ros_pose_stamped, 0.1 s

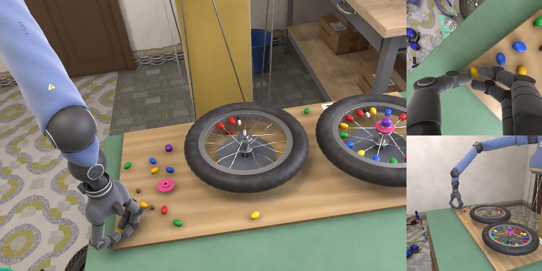R 803 -489 20, 0 0 -100, -66 75 0, 3, tips 0 -15 158, 15 16 160, -15 5 158. Camera 1359 -313 789, -74 9 -67, 22 97 -11
pose: {position: {x: 0.8026, y: -0.4893, z: 0.0198}, orientation: {x: -0.350, y: 0.937, z: 0.001, w: 0.002}}
gripper: {position: 0.0028}
thumb: {thumb_x: 0.0000, thumb_y: -0.0152, thumb_z: 0.1581}
index: {index_x: 0.0152, index_y: 0.0156, index_z: 0.1603}
middle: {middle_x: -0.0152, middle_y: 0.0046, middle_z: 0.1581}

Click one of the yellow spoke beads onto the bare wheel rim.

pose: {position: {x: 0.8026, y: -0.4893, z: 0.0197}, orientation: {x: -0.350, y: 0.937, z: 0.001, w: 0.002}}
gripper: {position: 0.0000}
thumb: {thumb_x: 0.0000, thumb_y: -0.0111, thumb_z: 0.1557}
index: {index_x: 0.0152, index_y: 0.0091, index_z: 0.1583}
middle: {middle_x: -0.0152, middle_y: 0.0036, middle_z: 0.1581}
